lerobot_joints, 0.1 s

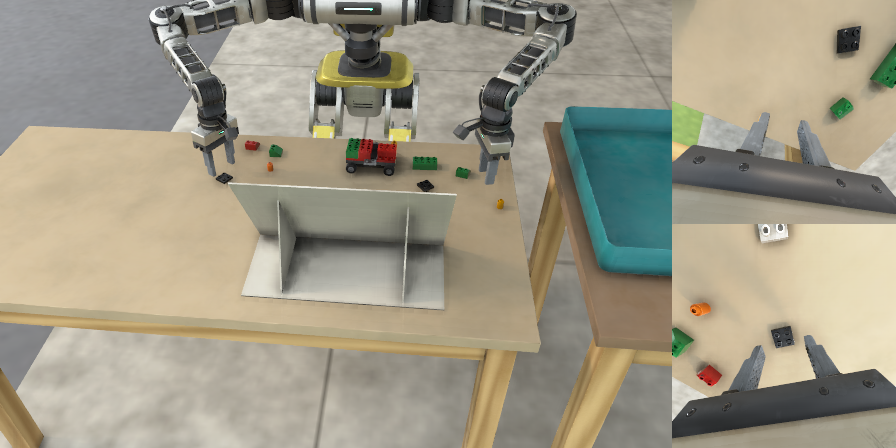R joints 80 66 -93 104 -97 79 -20, 420 -324 46, 0 0 -100, 86 -52 0, 56. L joints 94 62 -103 96 -89 80 -44, 452 334 82, -1 0 -100, -98 -22 1, 40. Torso joints 302. Base. Camera 1658 146 948, -75 -11 -65, -12 99 -3
{"right_j1.pos": 79.8, "right_j2.pos": 65.9, "right_j3.pos": -92.7, "right_j4.pos": 104.0, "right_j5.pos": -97.1, "right_j6.pos": 79.3, "right_j7.pos": -20.1, "right_grip.pos": 51, "left_j1.pos": 93.6, "left_j2.pos": 62.0, "left_j3.pos": -103.1, "left_j4.pos": 96.0, "left_j5.pos": -88.9, "left_j6.pos": 80.2, "left_j7.pos": -43.6, "left_grip.pos": 37, "t1.pos": 301.9, "forward.pos": 0.0, "left.pos": 0.0, "turn_left.pos": 0.0}

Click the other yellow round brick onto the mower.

{"right_j1.pos": 79.8, "right_j2.pos": 66.0, "right_j3.pos": -92.7, "right_j4.pos": 104.0, "right_j5.pos": -97.1, "right_j6.pos": 79.3, "right_j7.pos": -20.2, "right_grip.pos": 51, "left_j1.pos": 89.8, "left_j2.pos": 60.2, "left_j3.pos": -103.5, "left_j4.pos": 86.3, "left_j5.pos": -89.3, "left_j6.pos": 76.4, "left_j7.pos": -64.7, "left_grip.pos": 37, "t1.pos": 302.0, "forward.pos": 0.2, "left.pos": 0.1, "turn_left.pos": 0.0}
